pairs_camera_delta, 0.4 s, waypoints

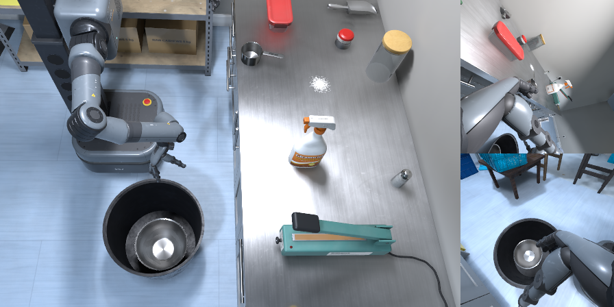R -239 73 1598, 45 65 61, -88 44 19, 96, tips 17 -12 122, 29 105 124, 6 106 125, -18 106 121. L -105 -588 1494, -14 81 -57, -91 -32 -24, 96, tips 17 13 122, 29 -106 123, 6 -107 125, -18 -107 121. Camera 2116, 7 -45 -89

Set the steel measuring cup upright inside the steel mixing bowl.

R: position x=+87 y=-105 z=-65 rotation rx=-0.4 ry=-13.5 rz=-18.6 thumb thumb_x=+0 thumb_y=+0 thumb_z=+0 index index_x=+0 index_y=+0 index_z=+0 middle middle_x=+0 middle_y=+0 middle_z=+0 ring ring_x=+0 ring_y=+0 ring_z=+0 | L: position x=+0 y=+0 z=+0
